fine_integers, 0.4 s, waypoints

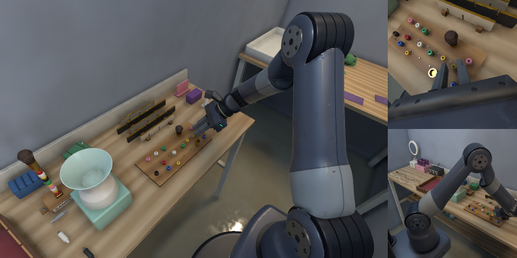R 490 -227 52, 49 45 -75, 69 -73 0, 21. Base. Camera 225 267 659, 33 -59 -73, -82 -56 8
48961,-22716,5150,-25229,-10035,-9661,2092,0,0,0

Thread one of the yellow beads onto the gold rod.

49654,-22059,2885,-25307,-10073,-9603,892,-6,23,2
